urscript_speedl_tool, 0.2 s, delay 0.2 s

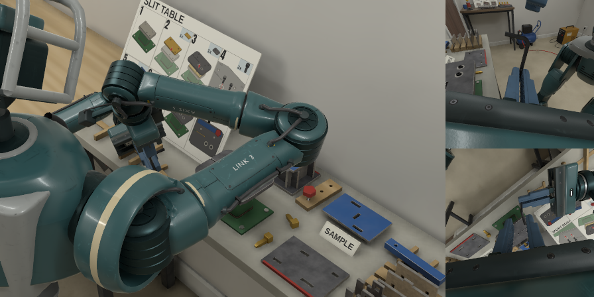R -144 832 1058, 10 92 37, -41 -31 86, 22. L -142 925 1105, 42 23 -88, -90 24 -36, 4. Base. Camera 1070, 0 62 78, 100 0 0

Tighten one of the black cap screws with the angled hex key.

speedl(in_tool([0.004, 0.001, 0.013, -0.02, 0.00, -0.02]), a=5) # right
rq_move(204) # right
speedl(in_tool([0.000, 0.000, 0.000, 0.00, 0.00, 0.00]), a=5) # left
rq_move(255) # left
set_base([0.000, 0.000, 0.00])
